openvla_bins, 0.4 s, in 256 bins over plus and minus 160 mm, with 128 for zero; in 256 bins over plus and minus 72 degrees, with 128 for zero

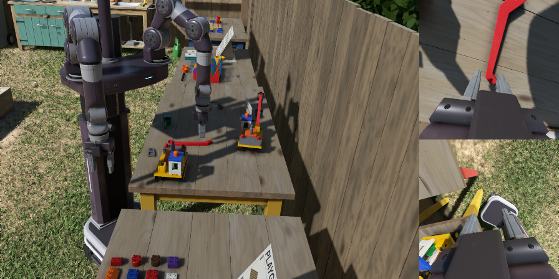R -403 108 1399, -4 89 46, -100 -7 5, 56. L -38 -31 1815, -3 89 46, -9 -46 88, 37. Base. Camera 1677, 4 -89 -46

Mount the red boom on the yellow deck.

128 128 128 128 128 128 151 124 140 136 128 129 128 100 128 128 128
